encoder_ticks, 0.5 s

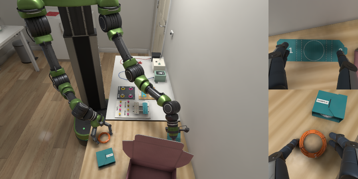R joints -23 15 84 41 -74 70, 609 81 779, 53 21 -82, 45 -89 6, 85, tips 0 -52 146, 12 51 147, -12 50 147. L joints 23 43 49 24 -56 113, 754 506 817, 15 31 -94, 87 -49 -2, 126, tips 0 75 145, 12 -74 147, -12 -74 147. Torso joints 558. Base. Camera 1163 118 1692, -71 19 -68, 23 97 3
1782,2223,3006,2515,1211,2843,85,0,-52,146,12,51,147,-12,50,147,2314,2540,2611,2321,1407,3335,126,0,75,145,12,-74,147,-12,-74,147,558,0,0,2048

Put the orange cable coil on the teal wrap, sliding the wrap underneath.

1783,2223,3003,2516,1211,2842,69,0,-43,146,12,43,147,-12,44,146,2314,2541,2609,2321,1408,3335,126,0,75,145,12,-74,147,-12,-74,147,558,0,0,2048
